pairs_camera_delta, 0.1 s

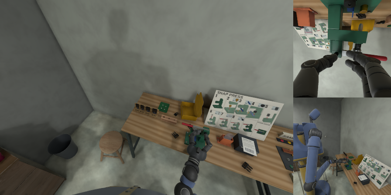R 373 254 755, 54 -59 60, -84 -36 39, 23, tips 0 -25 177, 15 21 178, -15 20 178. Base. Camera 879, 0 -71 -70

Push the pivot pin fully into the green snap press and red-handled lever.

position x=+3 y=-8 z=+8 rotation rx=-0.1 ry=-0.7 rz=-0.4 grip=-15 thumb thumb_x=+0 thumb_y=+5 thumb_z=+0 index index_x=+0 index_y=+0 index_z=+0 middle middle_x=+0 middle_y=+0 middle_z=+0 | base forward=+0 left=+0 turn_left=+0.0
